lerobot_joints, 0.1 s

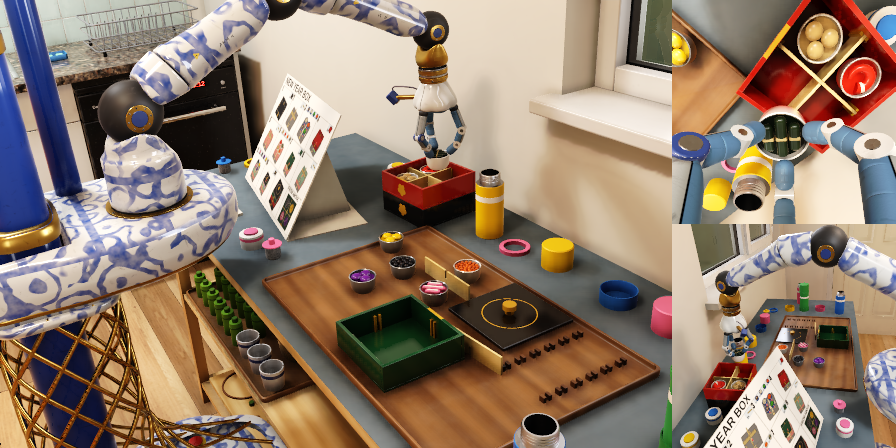R joints -2 56 -13 61 11 62 -24, 671 -51 174, 4 -1 -100, 97 24 4, 36, tips 0 -27 146, 23 13 146, -22 13 146. Torso joints 555. Base. Camera -187 -1277 725, 40 81 -43, 88 -47 -8
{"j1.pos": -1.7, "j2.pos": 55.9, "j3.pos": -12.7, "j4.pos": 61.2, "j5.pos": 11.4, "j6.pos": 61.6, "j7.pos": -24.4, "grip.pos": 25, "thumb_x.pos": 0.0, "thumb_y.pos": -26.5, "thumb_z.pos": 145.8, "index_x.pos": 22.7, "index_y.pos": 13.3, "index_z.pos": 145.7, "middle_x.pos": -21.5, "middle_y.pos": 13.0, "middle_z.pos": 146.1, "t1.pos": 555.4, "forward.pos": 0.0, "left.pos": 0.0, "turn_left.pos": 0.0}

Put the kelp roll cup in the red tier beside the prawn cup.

{"j1.pos": -2.3, "j2.pos": 65.0, "j3.pos": -11.4, "j4.pos": 44.8, "j5.pos": 10.6, "j6.pos": 68.0, "j7.pos": -24.5, "grip.pos": 15, "thumb_x.pos": 0.0, "thumb_y.pos": -20.4, "thumb_z.pos": 143.4, "index_x.pos": 12.4, "index_y.pos": 7.7, "index_z.pos": 141.7, "middle_x.pos": -11.3, "middle_y.pos": 7.2, "middle_z.pos": 141.8, "t1.pos": 555.4, "forward.pos": 0.0, "left.pos": 0.1, "turn_left.pos": 0.0}
